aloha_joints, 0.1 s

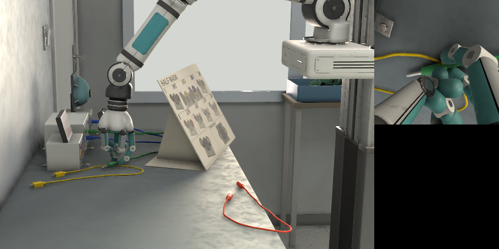R joints -6 66 77 9 32 -156, 697 91 18, 10 9 -99, -90 43 -5, 26, tips 0 31 90, 21 -7 147, 14 18 147, 8 -5 125, 18 3 106. Torso joints 850. Base. Camera 616 1827 515, -8 -97 -22, -100 8 1
[-0.108, 1.151, 1.337, 0.159, 0.551, -2.727, 0.17, 0.000, 0.031, 0.090, 0.021, -0.007, 0.147, 0.014, 0.018, 0.147, 0.008, -0.005, 0.125, 0.018, 0.003, 0.106, 0.850, 0.000, 0.000, 0.000]

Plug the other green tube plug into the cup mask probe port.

[-0.110, 1.156, 1.332, 0.163, 0.550, -2.728, 0.18, 0.000, 0.028, 0.100, 0.022, -0.007, 0.146, 0.010, 0.019, 0.147, 0.010, -0.014, 0.115, 0.021, 0.008, 0.095, 0.850, 0.000, 0.000, 0.000]
